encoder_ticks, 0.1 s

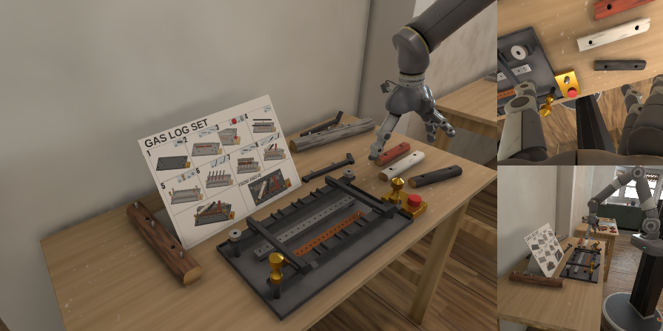R joints 48 21 5 113 -24 55 88, 390 -345 164, -8 -4 -100, -75 -65 9, 152, tips 0 -93 176, 30 124 157, 0 90 178, -30 124 157. Torso joints 756. Base. Camera 430 571 644, 36 -76 -54, -92 -40 -6
2592,2290,2106,3339,1778,2678,3046,152,0,-93,176,30,124,157,0,90,178,-30,124,157,756,0,0,2048

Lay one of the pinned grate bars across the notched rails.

2592,2289,2106,3340,1779,2677,3047,152,0,-93,176,30,125,157,0,90,178,-30,124,157,756,0,0,1975
